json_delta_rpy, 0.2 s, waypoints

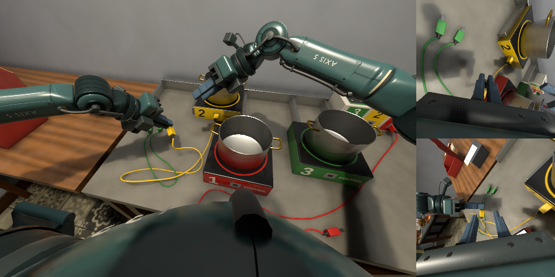R 480 111 193, -11 75 -65, 77 -35 -53, 34. L 434 215 102, 49 -41 -77, 34 -73 60, 7. Base. Head 11 49. Camera 106 16 444, 65 13 -75, 20 -98 0

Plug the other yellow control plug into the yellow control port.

{"right": {"position": {"x": 2.3, "y": 38.0, "z": -36.3}, "rotation": {"roll": 0.1, "pitch": -0.5, "yaw": 0.0}}, "left": {"position": {"x": 19.6, "y": 9.9, "z": 0.8}, "rotation": {"roll": -10.3, "pitch": -2.3, "yaw": 14.4}, "grip": 0.00}, "base": {"forward": 0.0, "left": -0.2, "turn_left": 0.0}}
